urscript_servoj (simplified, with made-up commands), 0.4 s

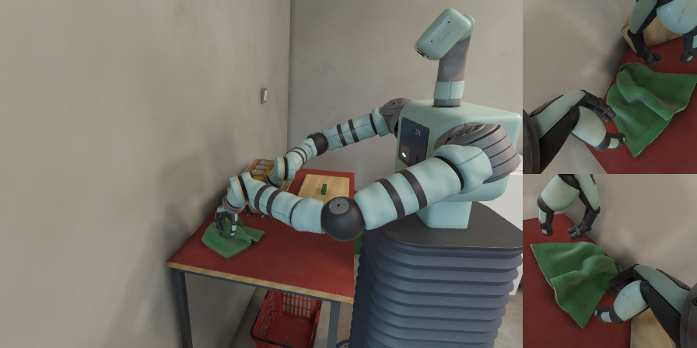R joints 64 29 -66 90 64 -108 125, 537 -68 79, 0 0 -100, 94 -34 0, 29, tips 13 19 104, 18 61 106, 3 60 105. L joints 63 24 -50 62 76 -63 17, 614 44 78, 0 0 -100, -75 66 0, 30, tips 12 -18 104, 17 -60 105, 3 -61 105. Torso joints 317. Base. Camera 442 850 564, 8 -94 -34, -100 -8 0
right: servoj([1.1167, 0.4992, -1.1563, 1.5635, 1.1153, -1.8895, 2.1772])
right: rq_move(163)
right: set_thumb([0.013, 0.019, 0.104])
right: set_index([0.018, 0.061, 0.106])
right: set_middle([0.003, 0.060, 0.105])
left: servoj([1.0909, 0.4237, -0.8692, 1.0826, 1.3248, -1.1040, 0.3005])
left: rq_move(160)
left: set_thumb([0.012, -0.018, 0.104])
left: set_index([0.017, -0.060, 0.105])
left: set_middle([0.003, -0.061, 0.105])
set_torso([0.317])
set_base([0.000, 0.000, 0.0000])

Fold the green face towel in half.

right: servoj([1.1027, 0.4909, -1.1681, 1.5442, 1.0806, -1.8525, 2.1631])
right: set_thumb([0.013, 0.018, 0.104])
right: set_index([0.018, 0.060, 0.105])
right: set_middle([0.003, 0.061, 0.105])
left: servoj([1.0758, 0.4138, -0.8726, 1.0645, 1.3040, -1.0711, 0.2815])
left: rq_move(161)
left: set_thumb([0.012, -0.018, 0.105])
left: set_index([0.017, -0.060, 0.106])
left: set_middle([0.004, -0.060, 0.106])
